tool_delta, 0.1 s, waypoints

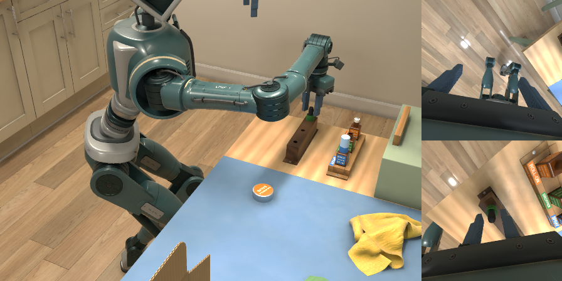R 307 796 1387, 0 100 -1, 66 0 -75, 34. L 132 586 1711, 0 100 0, 15 0 -99, 110. Base. Camera 1687, 0 55 84, 100 0 0

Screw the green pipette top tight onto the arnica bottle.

R500500518500500500497 L500500500 B501500500
